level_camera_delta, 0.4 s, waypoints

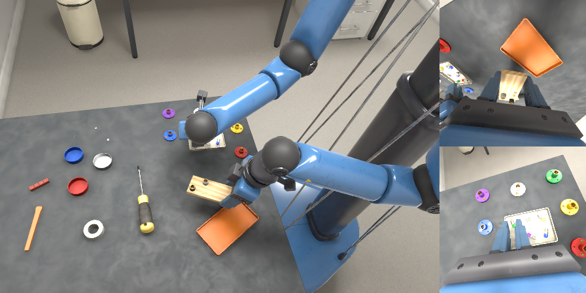R -12 765 594, -7 81 58, 99 0 13, 15. L 85 719 366, -34 94 9, -28 0 -96, 49. Camera 809, 7 81 58, 100 -8 0

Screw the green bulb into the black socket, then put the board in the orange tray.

R500524512500494500500 L500500500500500500490
